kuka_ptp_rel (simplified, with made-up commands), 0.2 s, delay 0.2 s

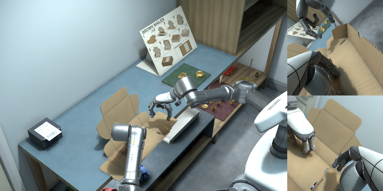R joints 54 48 -45 119 48 -82 57, 652 -132 95, -1 9 -100, 97 25 1, 62, tips 12 12 134, 26 90 135, 7 90 135, -11 43 71. L joints 52 32 -40 98 65 -72 -23, 692 48 20, 19 2 -98, -22 98 -3, 37, tips 14 -24 134, 26 -77 135, 7 -77 135, -11 -43 71. Torso joints 621. Base. Camera -103 887 1289, 49 -59 -64, -78 -63 -2

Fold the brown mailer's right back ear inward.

R: PTP_REL {A1 -3.46, A2 3.63, A3 3.92, A4 -3.29, A5 7.13, A6 8.53, A7 -10.17}
R: GRIP(69.8)
R: SET_thumb({thumb_x -0.6, thumb_y -2.7, thumb_z 0.0})
R: SET_index({index_x 0.0, index_y 1.2, index_z 0.0})
R: SET_middle({middle_x 0.0, middle_y 2.6, middle_z 0.0})
L: PTP_REL {A1 -0.05, A2 0.05, A3 0.06, A4 -0.05, A5 0.09, A6 0.05, A7 -0.12}
L: GRIP(46.1)
